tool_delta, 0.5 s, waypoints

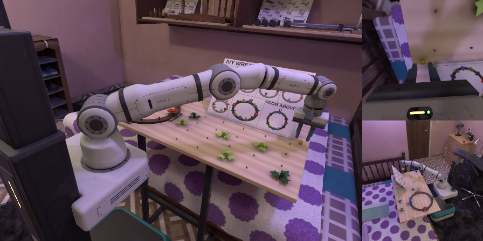R 525 449 735, 9 99 13, -84 0 54, 29. Base. Camera 506, 2 47 88, 100 -4 0

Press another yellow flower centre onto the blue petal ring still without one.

R503500519 B500500500
